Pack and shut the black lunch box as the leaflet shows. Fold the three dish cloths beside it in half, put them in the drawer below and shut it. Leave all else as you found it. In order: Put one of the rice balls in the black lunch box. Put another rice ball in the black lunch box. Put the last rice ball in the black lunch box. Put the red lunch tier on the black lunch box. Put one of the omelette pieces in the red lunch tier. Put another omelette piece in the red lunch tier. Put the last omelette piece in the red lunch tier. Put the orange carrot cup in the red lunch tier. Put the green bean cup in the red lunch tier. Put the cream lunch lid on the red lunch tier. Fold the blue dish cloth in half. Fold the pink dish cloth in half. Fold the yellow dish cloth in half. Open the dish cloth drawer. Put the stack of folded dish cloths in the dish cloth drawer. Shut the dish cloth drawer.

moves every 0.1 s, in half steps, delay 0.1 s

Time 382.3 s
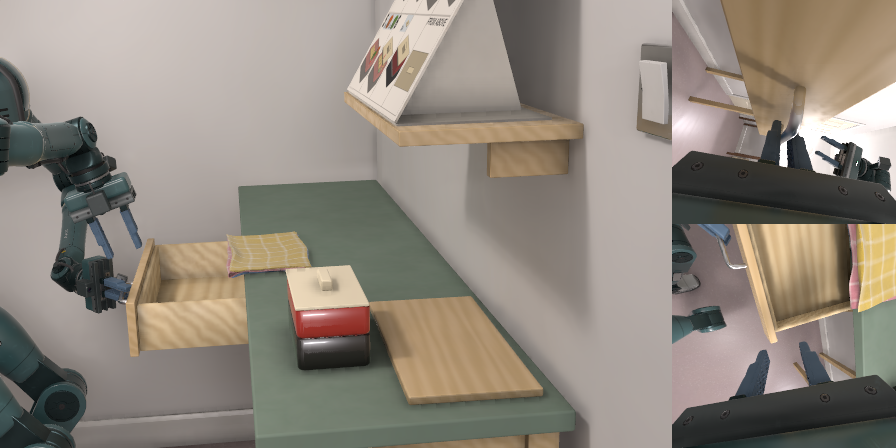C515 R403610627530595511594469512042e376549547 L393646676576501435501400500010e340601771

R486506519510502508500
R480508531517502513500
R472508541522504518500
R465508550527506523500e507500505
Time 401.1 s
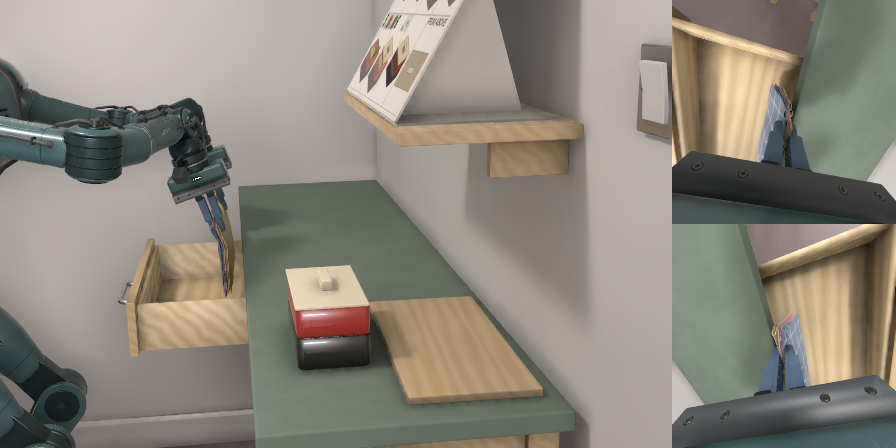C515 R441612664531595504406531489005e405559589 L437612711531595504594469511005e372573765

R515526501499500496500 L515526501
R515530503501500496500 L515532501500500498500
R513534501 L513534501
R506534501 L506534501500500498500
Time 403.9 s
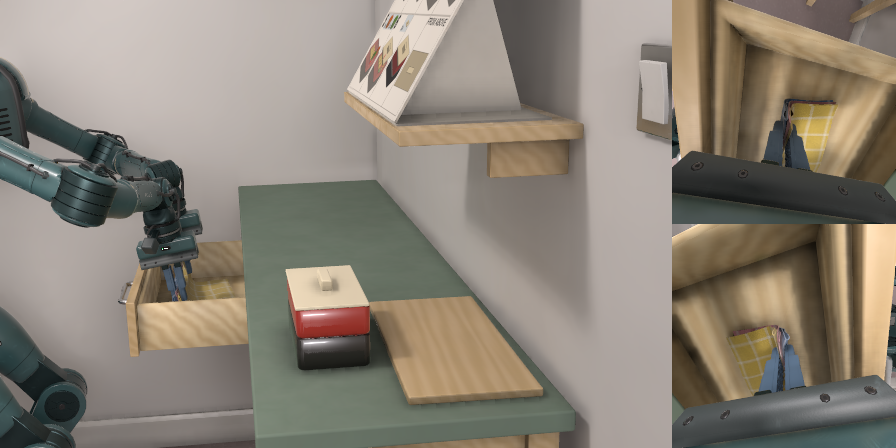C515 R419646661516599502402516488005e400576587 L415646708516599502598484512005e361589767

R489512498 L489514498
R494506499500500502500 L494508499500500502500
hold
hold
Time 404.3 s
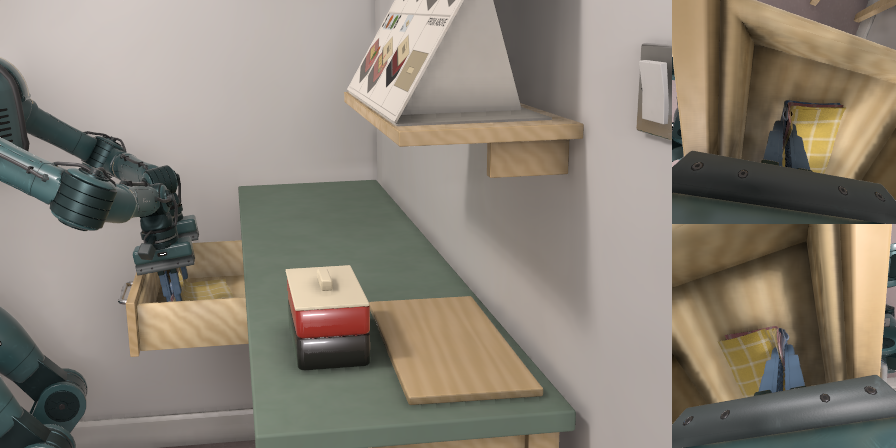C515 R417648661514599502402514488005e399577587 L413648708514599502598486512006e360590767

hold
hold
hold
R502500500
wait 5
R500500500500500500527 L500500500500500500526
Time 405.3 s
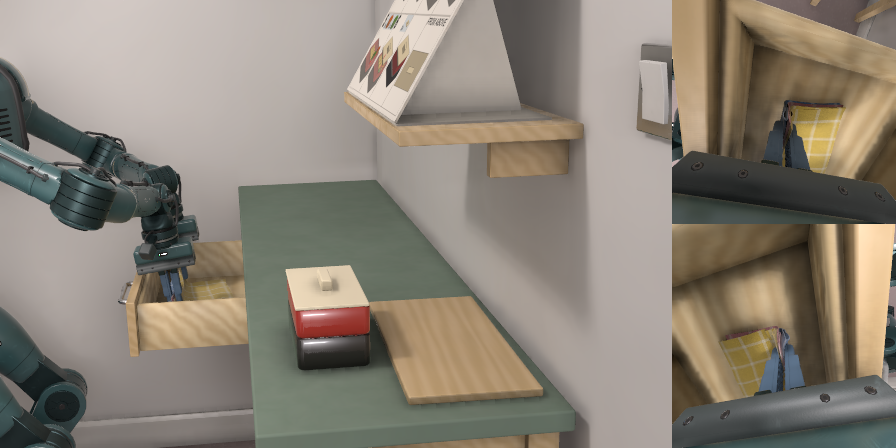C515 R417648661514599502402514488005e399577587 L413648708514599502598486512006e360590767

hold
hold
hold
hold
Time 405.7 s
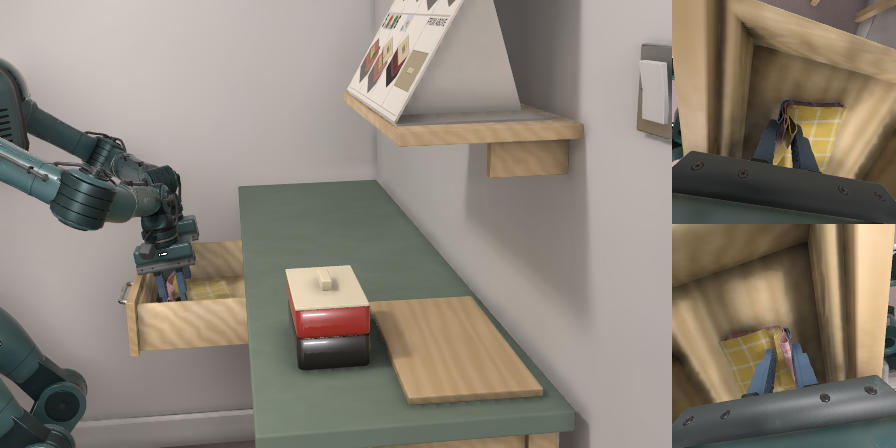C515 R417648661514599502402514488028e399577587 L413648708514599502598486512024e360590767

hold
R500496500 L500496500
R498492500 L498490500
R498484500 L498482500
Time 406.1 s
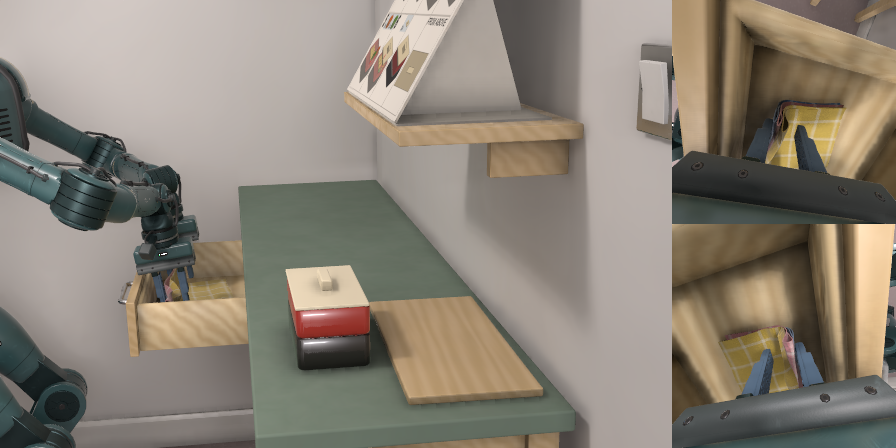C515 R417648661514599502402514488032e399577587 L413648708514599502598486512032e360590767

R496476501 L496476499
R496466499 L496468499
R494460499 L496462499
R496454499 L496454499
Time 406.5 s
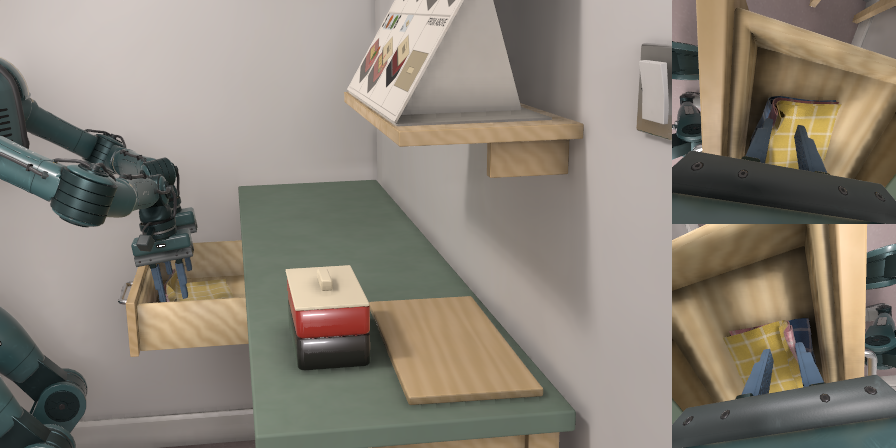C515 R416643661514599502402514488032e400575586 L413643708514599502598486512032e360588768

R496450501 L496450501
R494450501 L496450501
R496450501 L496450501e511476506
R496458499 L496458499
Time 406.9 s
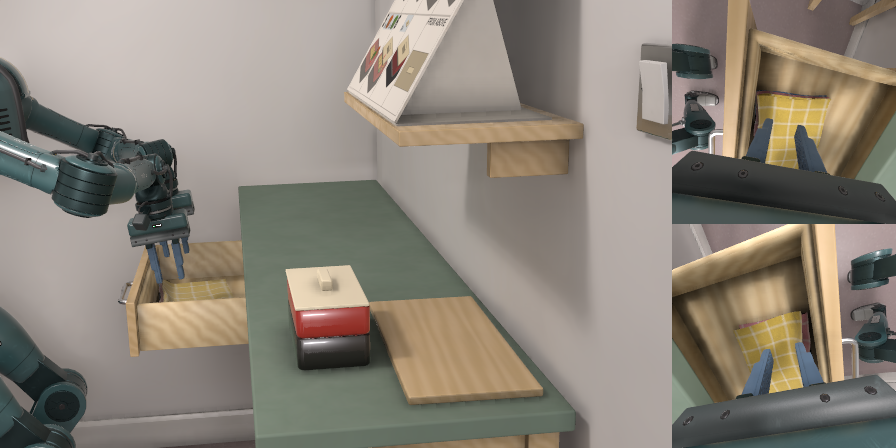C515 R415633661514599502402514488032e401571585 L412633708514599502598486512032e362585769

R498468498 L496468499
R498480498 L498482498
L500492500
hold
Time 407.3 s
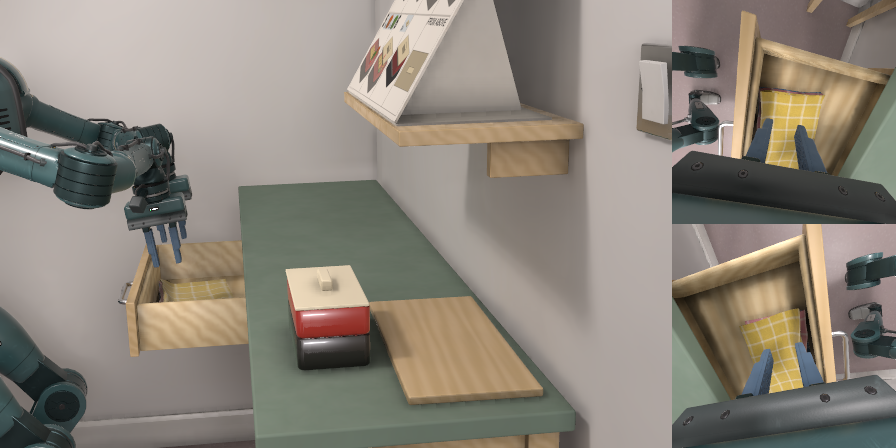C515 R415626661514599502402514488032e402568585 L411626707514599502598486512032e363582770

hold
R499498496 L496498499502504500500
R500494490502500498505 L489496496504510499500
R501488484503500495500 L482494493506518499500
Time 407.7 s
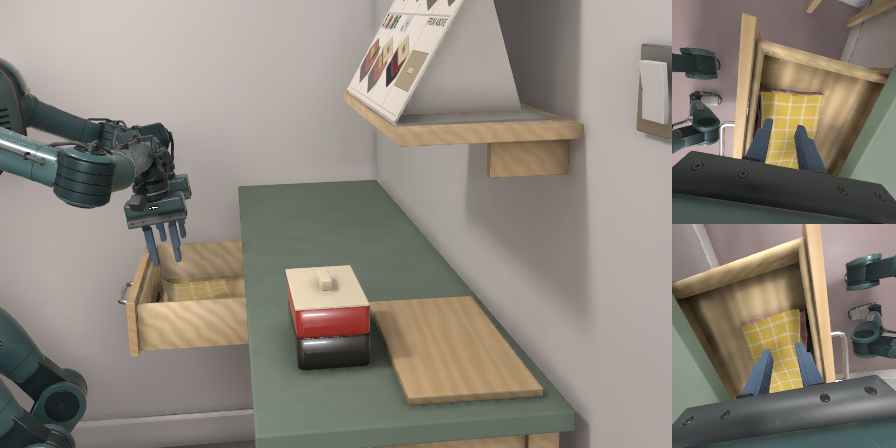C515 R415625660514599502402514488032e402568584 L410625707514599502598486510032e364582770

R501484477503498495506 L478496492508524498500
R503482473503498493500 L474496491510528498500
R502482471503500493505 L473496489512530498500
R502484469503500493500 L472496485512530498500
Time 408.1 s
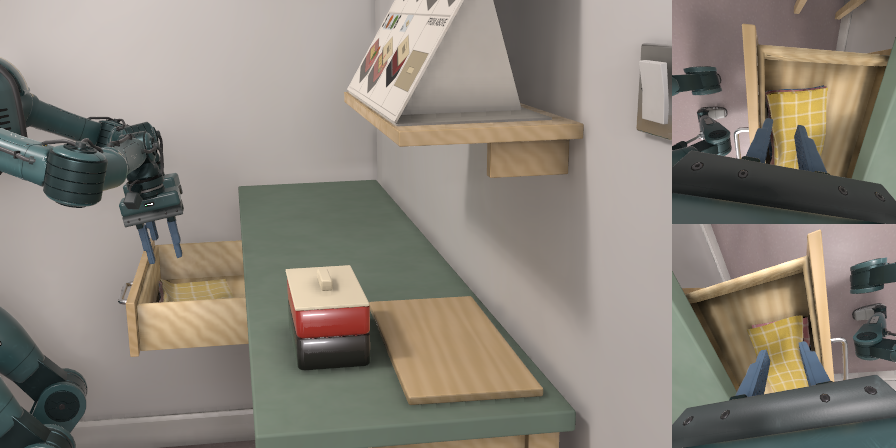C515 R415622655519598504403519488046e400566579 L405624706517598506598484491032e364581770

R502484469503500493504 L472496485510530498500
R502484469503500493500 L470498486510530500500
R502482469503500493504 L472498485512530498500
R502484469503500493500 L474498483512530498500
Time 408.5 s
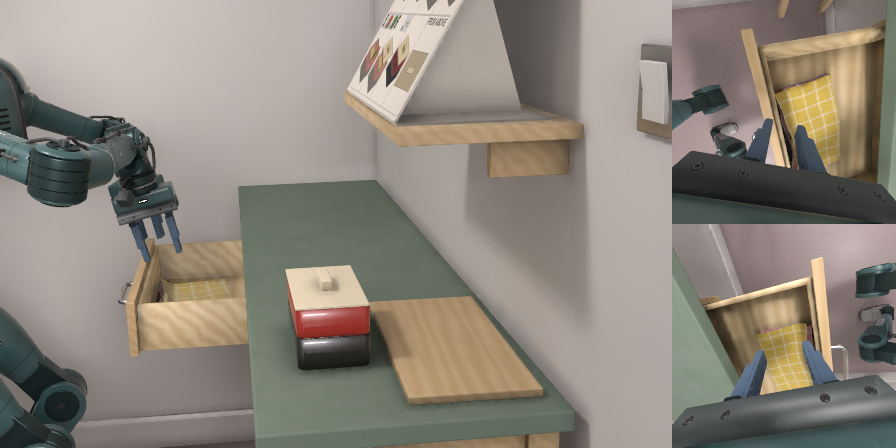C515 R415618649523597506404524488054e396564571 L399624702520598510593484468032e366580769

R502486469503500493505e481482465 L474498483510532498500
R501486467503500493500 L474498483510532498500
R501486467503498493503 L472500481510530498500e516486489
R502486469503498493500 L469504480510530498500e518484486
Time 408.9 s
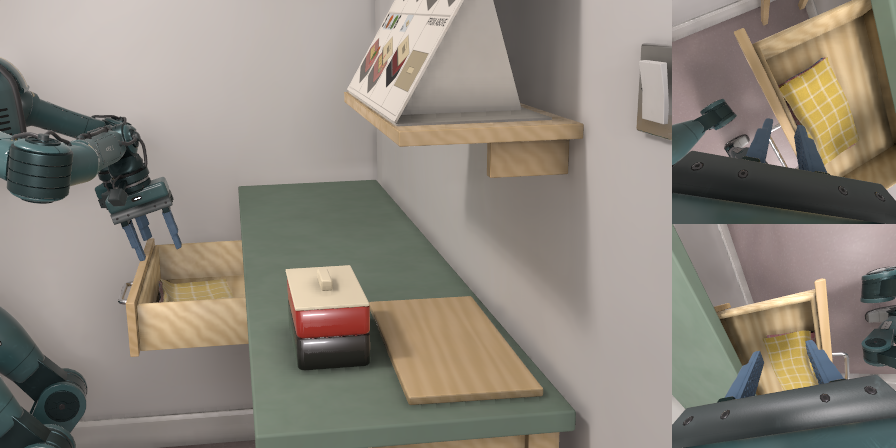C515 R416615642528596508405529489062e392561563 L394623699524596512583486446032e368579766

R502486469503500493503 L469506478510532498500
R501488467503500493500 L466512476508532498500
R501488465503500493500 L466516472508532498500e517498476
R501488467501500494500 L466522472507530496500e519496474
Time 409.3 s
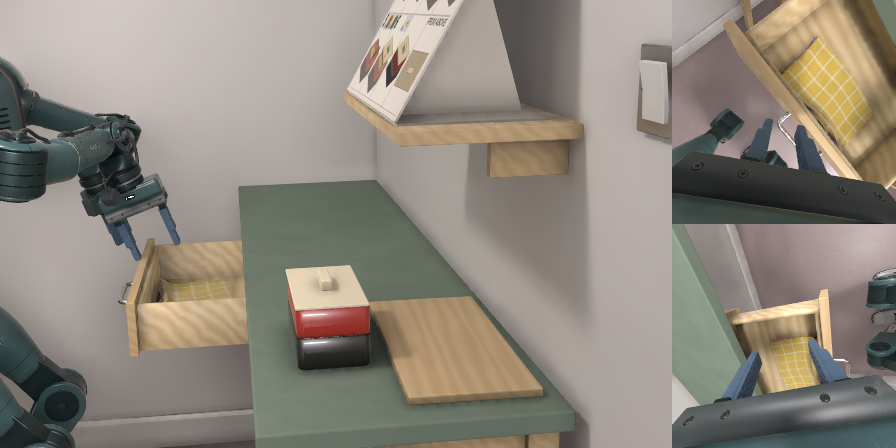C515 R416612635533594511407534489066e386558556 L387625694529595513568489427032e371577763

R501488467501498494505 L470524472507530496500e516504470
R501488467503498493500 L474526473508532498500
R499488465503500493503 L480530473510532498500
R499490465503500493500 L490532473509530496500
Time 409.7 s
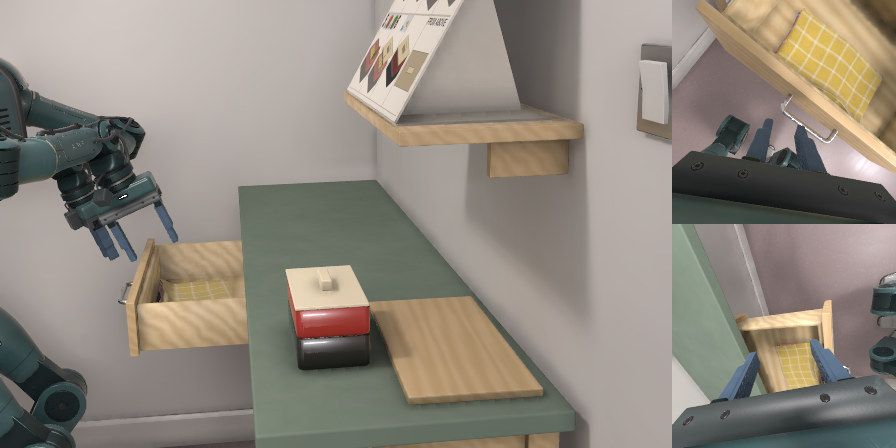C515 R416610628537592512408539489073e378557549 L381630688534593511549493413032e375578757

R501490467503500493503 L497536474507530494500
R501490467503500493500 L503544477507528492500
R499492465503498493500 L505554476507528492500
R499492467503498493500 L507558476507526492500
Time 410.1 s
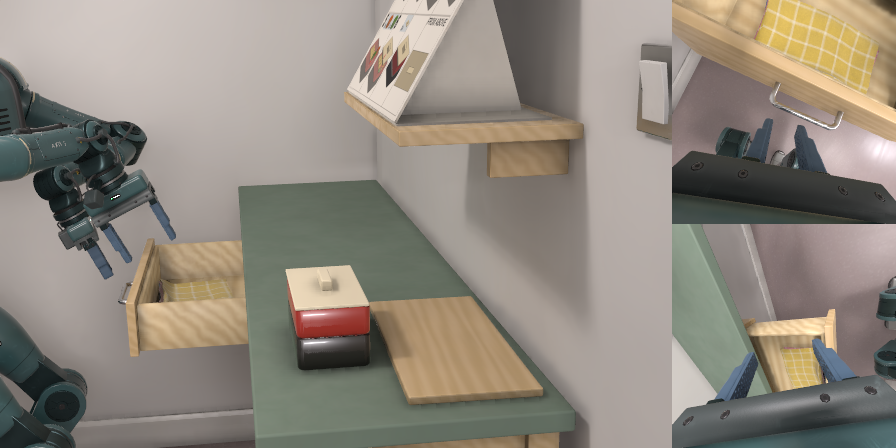C515 R416608621542590514411543489077e369554543 L380639683540591509529497404032e377580751

R500492471501500496504 L508558480507522492500
R500494480501500496500 L507548484505516493500
R501496485 L504536489503512495500
R500498492 L503518493
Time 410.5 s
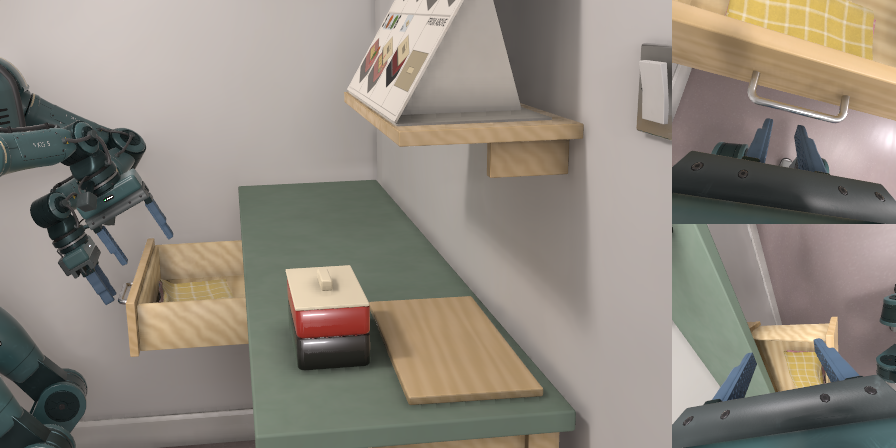C515 R416606615545588516412547489081e361552538 L382651679546588507514500401032e377583745

L502506498500502500500
hold
hold
L502498500
L506500501
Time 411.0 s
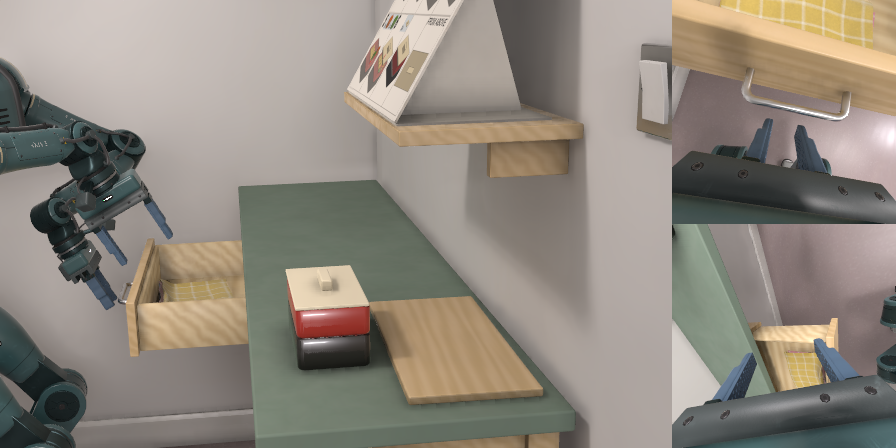C515 R416606615545588516412547489081e360552538 L382652678547588506512500401032e377584744

L513500501
L517500503
L521500502
L523500503
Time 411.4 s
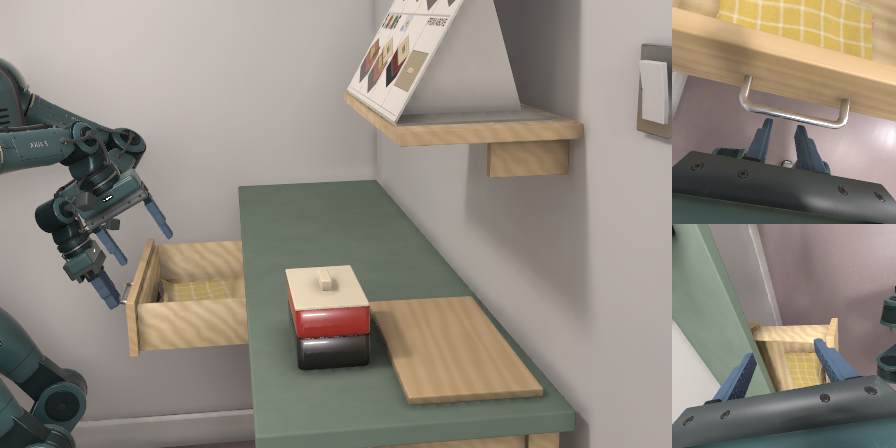C515 R416606615545588516412547489081e360552538 L385652679547588506512500401032e377583745

L526500505
L527500505
L534500505
L540500506
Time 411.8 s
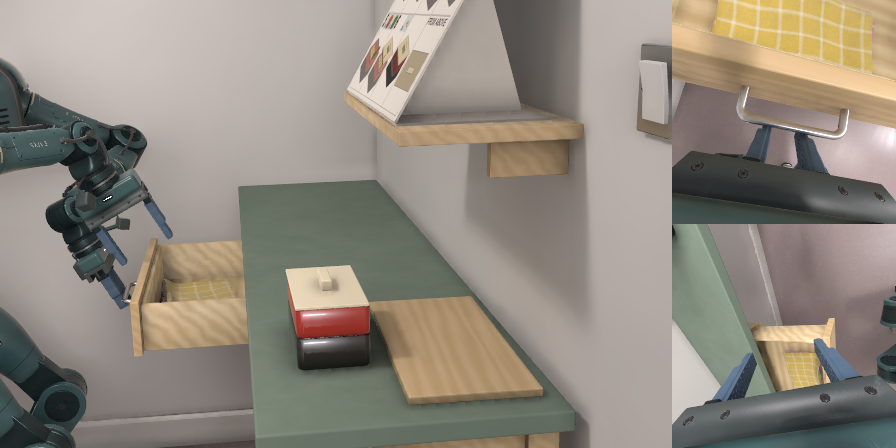C515 R416606615545588516412547489081e360552538 L390652679546588506513500401031e378581746

L542498506
L546498505
L548498506
L553498507
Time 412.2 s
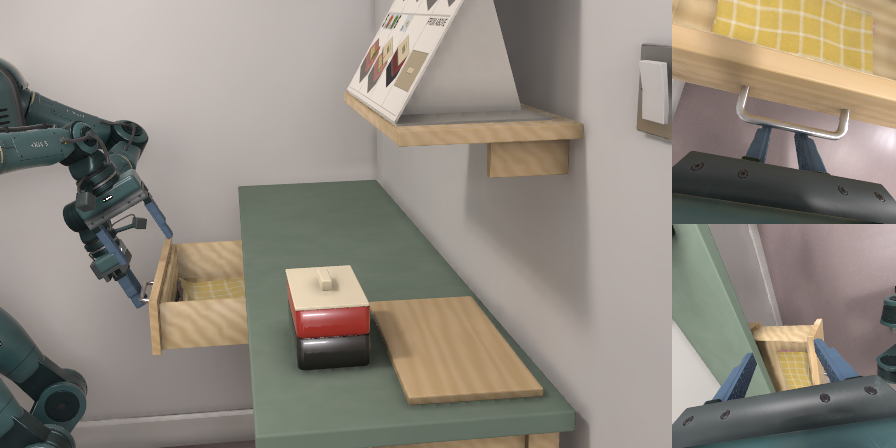C515 R416606615545588516412547489081e360552538 L399652680546588506513500401032e378579748

L555498507
L555500507
L555500507
L557498507
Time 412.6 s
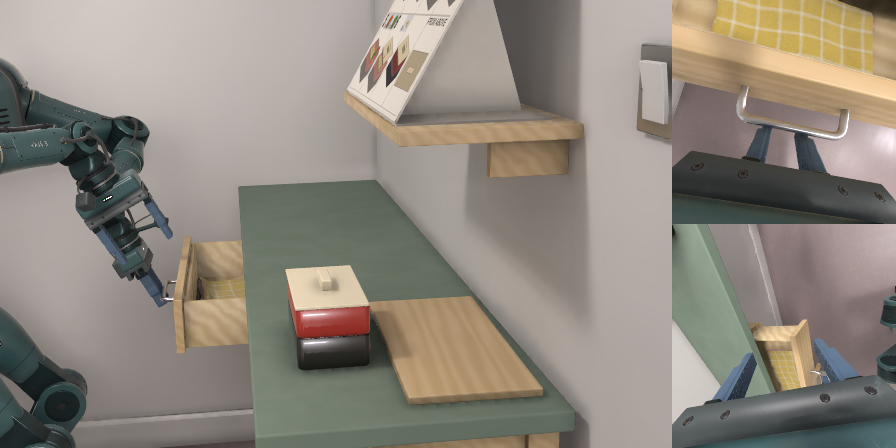C515 R416606615545588516412547489081e360552538 L410652682546588506513500401031e379577748

L557498509
L557498507
L555500507
L555500507
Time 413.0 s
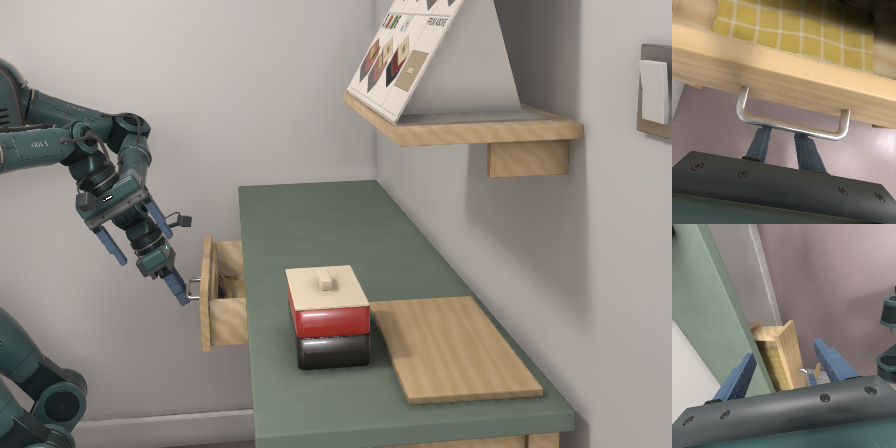C515 R416606615545588516412547489081e360552538 L422652683546588506513500401032e380575748

L550498506
L550498506
L546498507
L544498505
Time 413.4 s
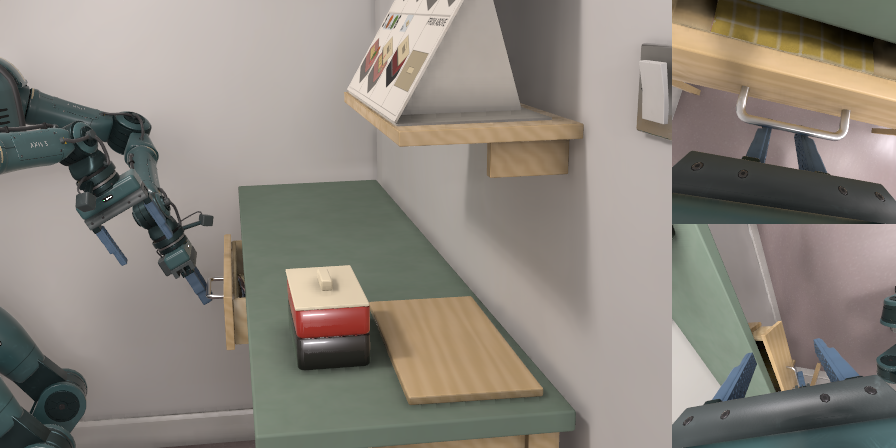C515 R416606615545588516412547489081e360552538 L432652685547588506513500401031e381574746

L540500504
L536500505502502500500
L531500504
L529500504
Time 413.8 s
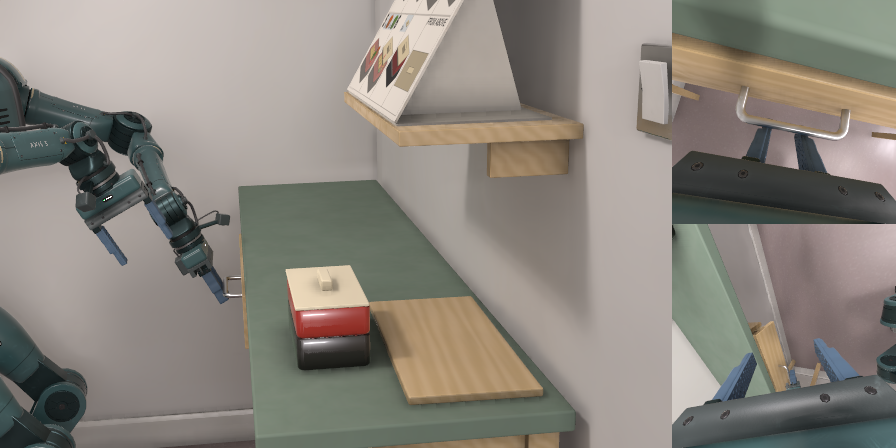C515 R416606615545588516412547489081e360552538 L440652686546588506512500401031e382573743

L525498503
L523498503
L521500502500500500500
L519500502
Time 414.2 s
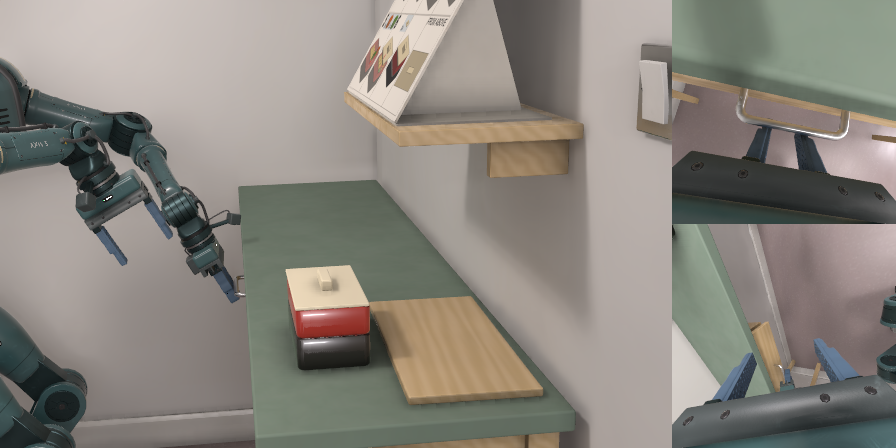C515 R416606615545588516412547489081e360552538 L446652686547588506512500401031e383573741

L510502500
L506500501
hold
L502500500
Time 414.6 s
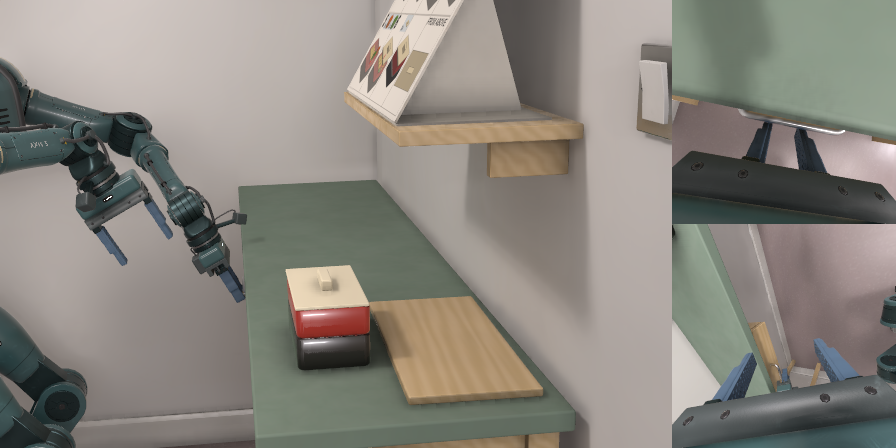C515 R416606615545588516412547489081e360552538 L448652687546588506512500401032e383573740

hold
hold
R500500500500500500513 L488498500500500500503
R500500500500500500527 L475494499500500500510e500490512
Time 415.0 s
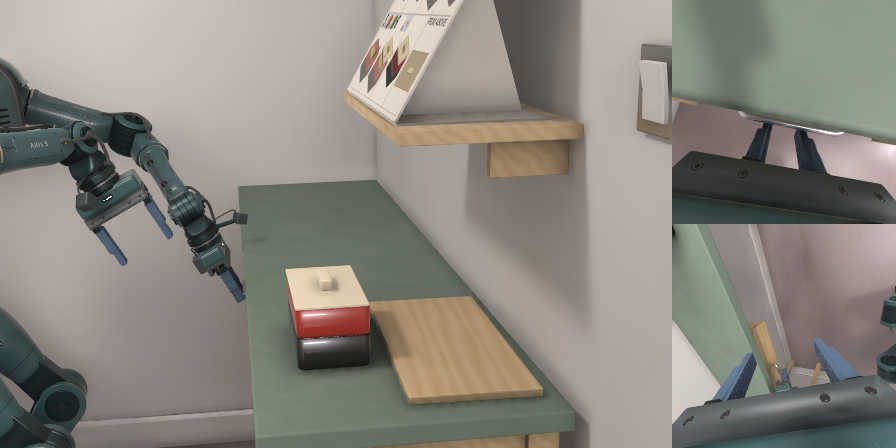C515 R416606615545588516412547489081e360552538 L448652686547588506512500401032e383573739

L463488498
R500500500500500500518 L454484497500500500510
L447480501
R500500500 L445476501500500500512
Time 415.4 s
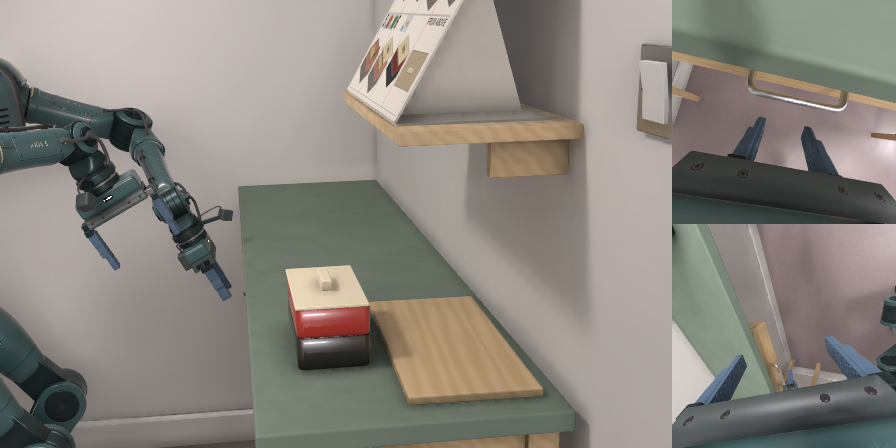C515 R416606615545588516412547489110e360552538 L440649686547588506512500401051e383571743

L446472503
L448470505500500500514
L449468509
L449466511500500500514
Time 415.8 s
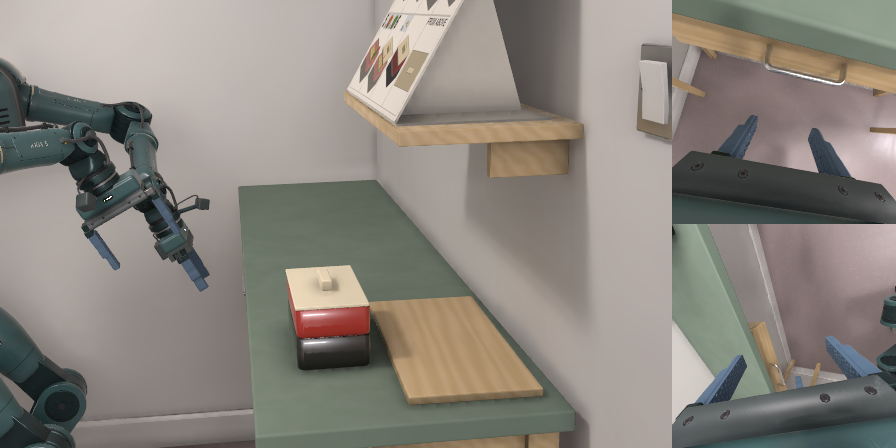C515 R416606615545588516412547489110e360552538 L428643687547588506512500401074e381568750

L452464514
L452460516500500500514
L453458520
L455456522500500502512
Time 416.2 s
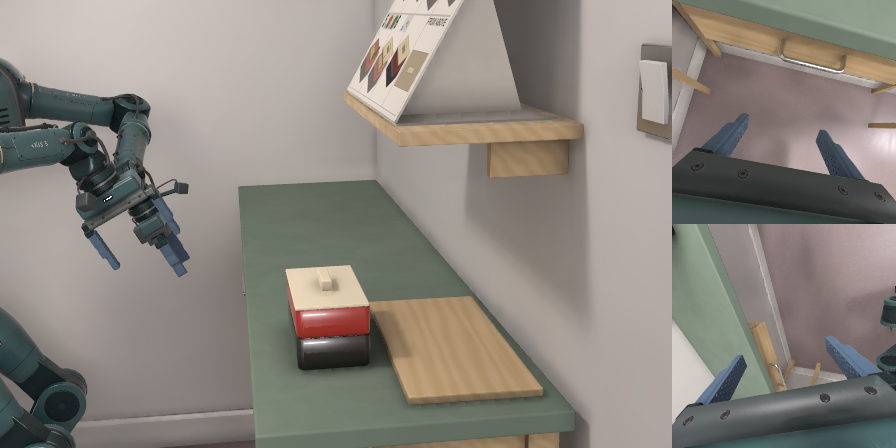C515 R416606615545588516412547489110e360552538 L417635690547588505512500401096e379565757

L460458523
L466462521500500502505
L475468517
L482476514e494480511
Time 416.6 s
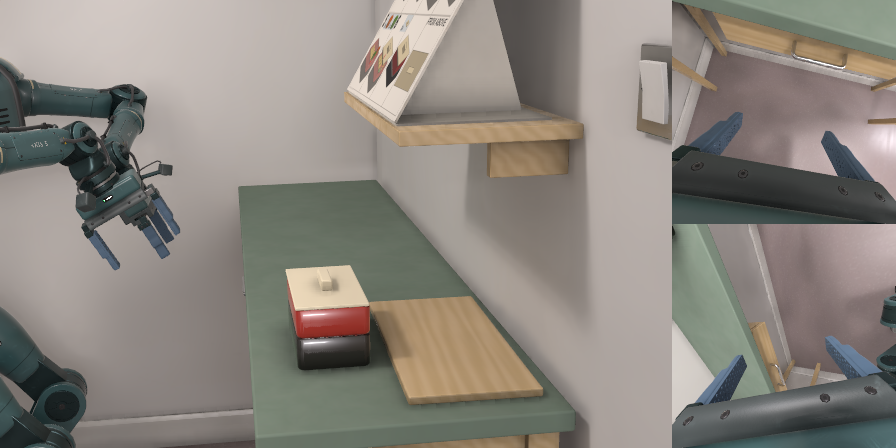C515 R416606615545588516412547489110e360552538 L409626695546588505512500401110e377560763

L491488508
hold
hold
hold
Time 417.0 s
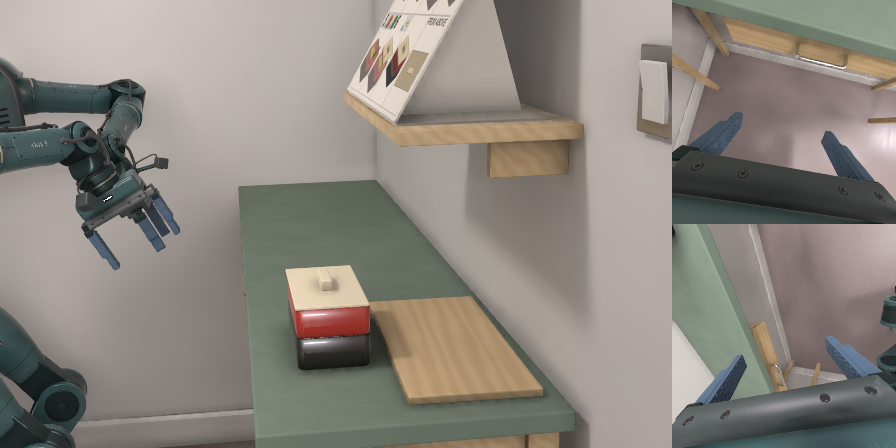C515 R416606615545588516412547489110e360552538 L407624696546588506512500401110e376557766

hold
hold
hold
hold
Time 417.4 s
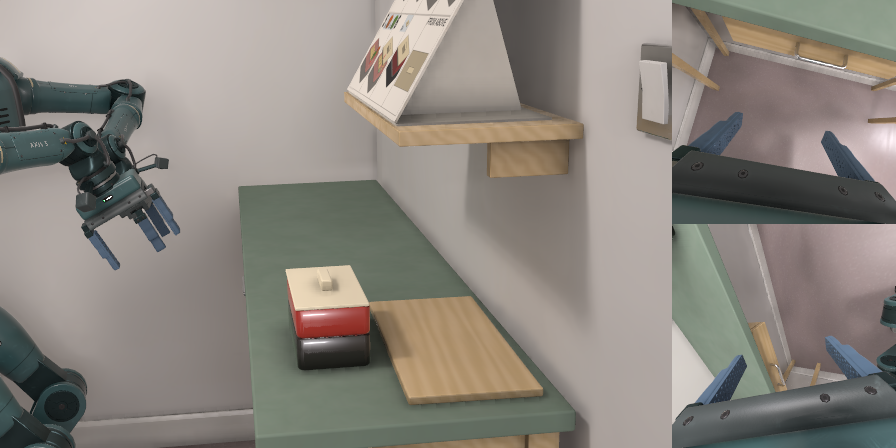C515 R416606615545588516412547489110e360552538 L407624696546589506512500401110e376557765

hold
hold
hold
hold
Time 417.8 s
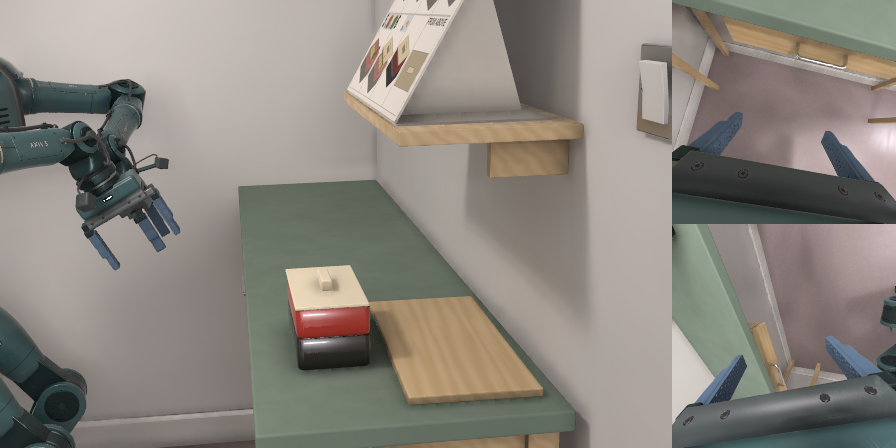C515 R416606615545588516412547489110e360552538 L407624696546589506512500401110e376557765

done
